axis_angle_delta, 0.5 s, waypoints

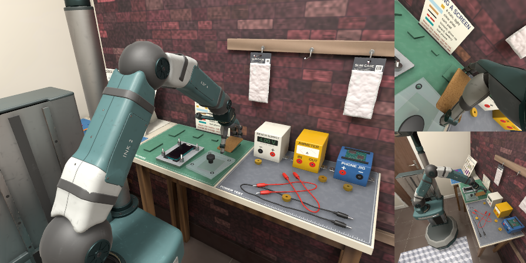R 1 650 61, 0 2 -100, -7 100 2, 96, tips 15 -20 119, 21 113 120, 4 112 122. Base. Camera 431 -137 533, -54 73 -42, 81 58 -4

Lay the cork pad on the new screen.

position: 3.1 -8.6 0.1; rotation: -0.02 -0.01 -1.00 2.7; thumb: 0.0 0.3 0.1; index: 0.0 -0.4 0.2; middle: 0.0 -0.1 0.1
base: 0.0 0.0 0.0
